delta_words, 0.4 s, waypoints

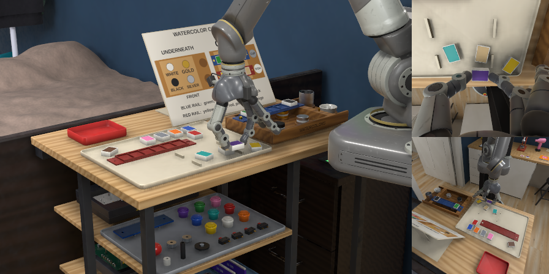R 68 582 1678, 3 100 2, 82 -3 57, 36, tips 0 -31 176, 30 117 163, 0 29 178, -30 115 165. Camera 639, 0 33 95, 100 1 0

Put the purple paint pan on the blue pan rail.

R right 29 up 37 away 70 ccw 22 close 15t500503499i500496502m500496499r500504496
